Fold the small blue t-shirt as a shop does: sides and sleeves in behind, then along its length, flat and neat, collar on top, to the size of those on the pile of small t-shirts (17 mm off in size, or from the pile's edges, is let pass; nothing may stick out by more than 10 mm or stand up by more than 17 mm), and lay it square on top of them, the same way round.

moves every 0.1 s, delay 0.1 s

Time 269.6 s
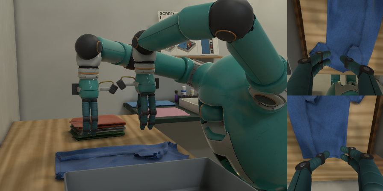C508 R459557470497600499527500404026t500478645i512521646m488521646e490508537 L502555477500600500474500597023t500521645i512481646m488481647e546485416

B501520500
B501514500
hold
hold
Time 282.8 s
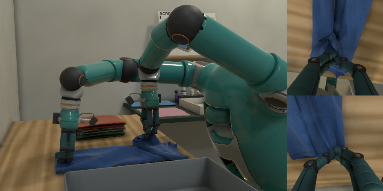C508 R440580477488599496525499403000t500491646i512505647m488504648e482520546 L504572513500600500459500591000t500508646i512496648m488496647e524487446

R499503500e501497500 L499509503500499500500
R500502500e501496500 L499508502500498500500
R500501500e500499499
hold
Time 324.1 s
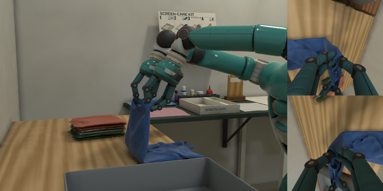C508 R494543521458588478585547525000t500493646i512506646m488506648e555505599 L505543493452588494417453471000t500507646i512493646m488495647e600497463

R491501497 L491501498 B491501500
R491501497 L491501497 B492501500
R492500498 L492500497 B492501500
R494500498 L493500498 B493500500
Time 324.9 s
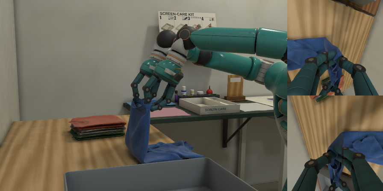C508 R494544521457588478585547525000t500493646i512506646m488506648e561507595 L505544493452588494417453471000t500507646i512493646m488495647e602500470

R497500499 L498500499
B498500500
L498500500
R499500500
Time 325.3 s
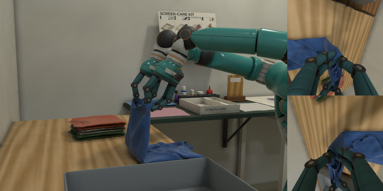C508 R495544521457588478584547525000t500493646i512506646m488506648e562507594 L505544492452588494417453471000t500507646i512493646m488495647e603500471

L500500500
R500500500500500499500
hold
hold
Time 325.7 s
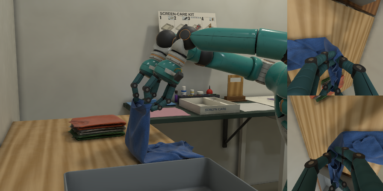C508 R494544521458588478585547525000t500493646i512506646m488506648e562507594 L505544492452588494417453471000t500507646i512493646m488495647e603500471

hold
R509501503499500502500 L509501503499500502500
R518502506499500504500 L518502506499500504500
R522503508499500505500 L522503506499500504500
R523504506498500504500 L522504506499500504500
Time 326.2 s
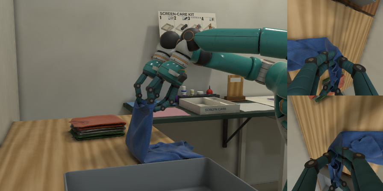C508 R499544523455586477583550524000t500493646i512506646m488506648e561506603 L510544494449586493419449472000t500507646i512493646m488495647e607497464

R522506506498501504500 L521506507498500504500
R520507507499501504500 L520507507498499504500
R519508507499500504500 L520508506499499504500
R518509506498500504500 L519508505499500504500
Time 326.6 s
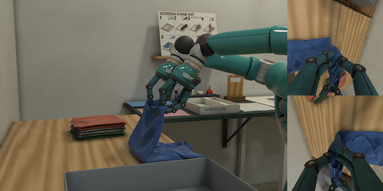C508 R508547526449582475580556523000t500493646i512506646m488506648e560507612 L519547497444582491422443473000t500507646i512493646m488495647e612495457

R518509505498500504500e501498515 L518509505499500504500
R517509505499500504500 L517510506499500504500
R517510506499500504500 L517511506499500504500
R517512506498500505500 L516512505498500504500e505498495
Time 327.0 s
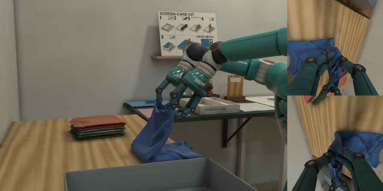C508 R516551528444578473576562521000t500493646i512506646m488506648e560507618 L526551499438578489426438474000t500507646i512493646m488495647e616495453

R516514505498500505500 L516514505498500504500
R516516505499500504500 L516516506498500505500
R515517505499501505500 L515518505499499505500
R514518504498501505500 L513518504499499505500
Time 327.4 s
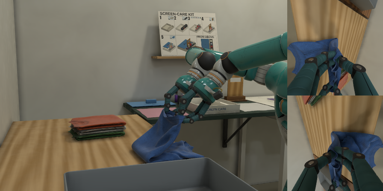C508 R523557530438573472571567520000t500493646i512506646m488506648e560510621 L533557501433573487431432475000t500507646i512494646m488495647e617496451

R512518504498500505500 L512518503498500505500
R510517504498500505500 L511518503498500505500
R509517503499500504500 L510517504499500504500e496507501
R509516502499500504500 L508517503499500503500
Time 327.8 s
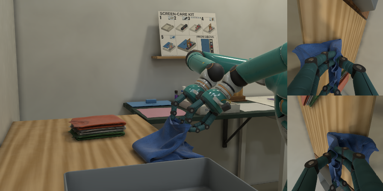C508 R527564532433568470566573517000t500493646i512505646m488506648e559514623 L538564503428568485436427476000t500507646i512494646m488495647e615500451

R508516502499501504500 L507516502499500504500
R507516502499501503500 L507517502499500504500
R505516502499500503500 L506516502499500504500
R504514502498500504500 L504515502499500503500
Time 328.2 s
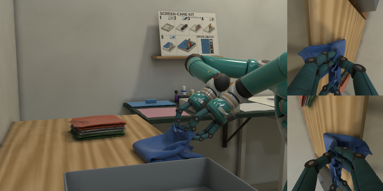C508 R531571532429564470562577516000t500493647i512505646m488506648e559519622 L541571504424563484440423477000t500507646i512494646m488495647e613505451

R503510501 L502509501499500502500
L501503500
hold
hold
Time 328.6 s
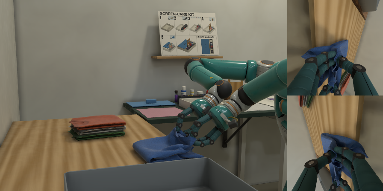C508 R532574533427561469560579515000t500493647i512505646m488506648e559521622 L542574504423561484442421478000t500507646i512494646m488495647e613507451

hold
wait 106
R503501501500500501500 L503501500
R505502502 L505502501499500501500
R507503503500500501500 L506503501499499502500e498500502
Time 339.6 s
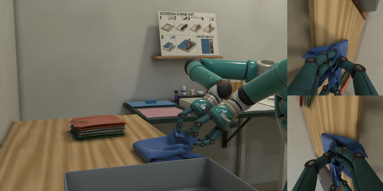C508 R532575533427561469559579515000t500493647i512505646m488506648e559522622 L543575504423561484442421478000t500507646i512494646m488495647e613507451

R506503503499500502500 L506504502
R505503503 L505504502500500502500
R504504502500500501500 L505504501
R504504501500500501500 L504505500499500501500
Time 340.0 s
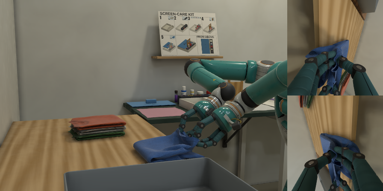C508 R535576534426559468558580514000t500493647i512505646m488506648e558523622 L545576505421559483445419478000t500507646i512494646m488495647e612508451

R504505501 L503505500
R503505502500500501500 L503505501500500501500
R502505501 L503505501
R502506501499500501500 L502506500
